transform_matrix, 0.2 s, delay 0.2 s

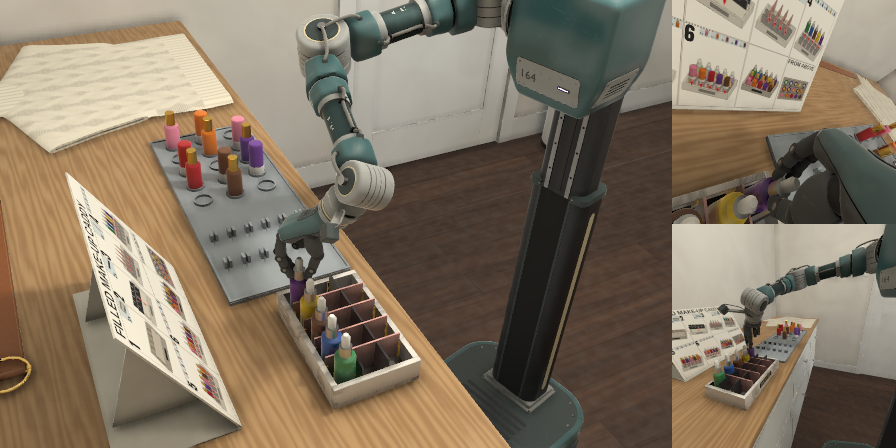R 583 -88 114, 0 0 -100, 50 -87 0, 13, tips 15 33 124, 23 61 125, 6 61 125, -10 43 56, -22 42 51. Base. Camera 1141 661 913, -52 -61 -60, -77 64 2
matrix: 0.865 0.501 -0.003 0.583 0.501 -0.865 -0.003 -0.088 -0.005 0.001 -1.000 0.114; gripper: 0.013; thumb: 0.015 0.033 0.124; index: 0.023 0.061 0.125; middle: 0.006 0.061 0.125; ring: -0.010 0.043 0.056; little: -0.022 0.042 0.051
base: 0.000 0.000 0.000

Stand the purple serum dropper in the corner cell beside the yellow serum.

matrix: 0.865 0.501 0.002 0.583 0.501 -0.865 -0.007 -0.089 -0.002 0.007 -1.000 0.098; gripper: 0.000; thumb: 0.017 0.047 0.120; index: 0.022 0.053 0.122; middle: 0.006 0.055 0.122; ring: -0.010 0.043 0.055; little: -0.021 0.042 0.051
